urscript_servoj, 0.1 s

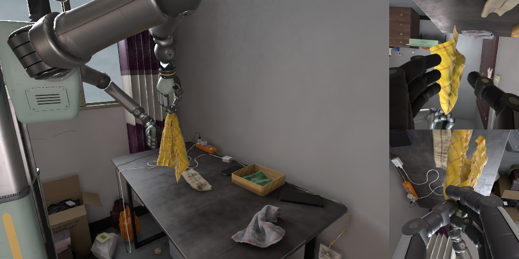R joints 111 44 -96 130 -63 7 -8, 450 -55 1137, 18 40 -90, -96 -11 -24, 0, tips 0 -6 146, 23 -2 145, 0 10 150, -23 -2 145. L joints 74 64 -120 95 -3 49 -44, 459 182 932, 0 -94 -34, 100 0 -1, 35, tips 0 27 145, 23 -26 146, 0 -26 146, -23 -26 147. Torso joints 813. Base. Camera 147 -872 1255, 43 87 -23, 89 -45 -4
servoj([1.9343, 0.7706, -1.6740, 2.2696, -1.0934, 0.1182, -0.1476]) # right
rq_move(255) # right
set_thumb([0.000, -0.006, 0.146]) # right
set_index([0.023, -0.002, 0.145]) # right
set_middle([0.000, 0.010, 0.150]) # right
set_ring([-0.023, -0.002, 0.145]) # right
servoj([1.2925, 1.1133, -2.0896, 1.6500, -0.0530, 0.8531, -0.7664]) # left
rq_move(183) # left
set_thumb([0.000, 0.027, 0.145]) # left
set_index([0.023, -0.026, 0.146]) # left
set_middle([0.000, -0.026, 0.146]) # left
set_ring([-0.023, -0.026, 0.147]) # left
set_torso([0.813])
set_base([0.000, 0.000, 0.0000])

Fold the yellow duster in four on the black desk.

set_thumb([0.000, 0.003, 0.142]) # right
set_index([0.023, -0.001, 0.145]) # right
set_middle([0.000, -0.003, 0.145]) # right
set_ring([-0.023, -0.025, 0.147]) # left
set_base([0.000, 0.000, 0.0002])
